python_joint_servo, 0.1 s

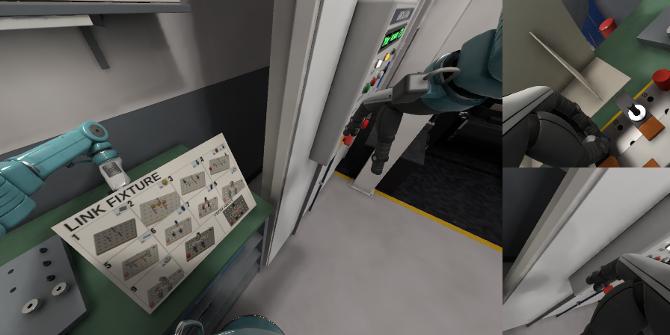R joints 89 48 -44 131 74 -115 68, 405 -208 358, 0 0 -100, 100 0 0, 96, tips 15 -12 123, 21 106 124, 4 106 125. L joints 76 47 -76 43 108 -107 -133, 460 420 88, 0 -1 -100, 65 76 -1, 10, tips 30 -38 122, 23 -62 125, 5 -63 124. Torso joints 357. Base. Camera 133 3 557, 72 2 -69, 3 -100 0
right.servo_j([1.545, 0.832, -0.776, 2.284, 1.294, -2.009, 1.190])
right.gripper.move(0.096)
right.move_thumb(0.015, -0.012, 0.123)
right.move_index(0.021, 0.106, 0.124)
right.move_middle(0.004, 0.106, 0.125)
left.servo_j([1.335, 0.818, -1.328, 0.757, 1.885, -1.874, -2.323])
left.gripper.move(0.010)
left.move_thumb(0.030, -0.038, 0.122)
left.move_index(0.023, -0.062, 0.125)
left.move_middle(0.005, -0.063, 0.124)
torso.move(0.357)
base.move(0.000, 0.000, 0.000)

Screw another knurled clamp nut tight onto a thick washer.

right.servo_j([1.543, 0.834, -0.776, 2.283, 1.293, -2.007, 1.187])
left.servo_j([1.340, 0.813, -1.330, 0.758, 1.878, -1.868, -2.318])
left.gripper.move(0.035)
left.move_thumb(0.016, -0.020, 0.124)
left.move_index(0.024, -0.072, 0.126)
left.move_middle(0.007, -0.073, 0.125)
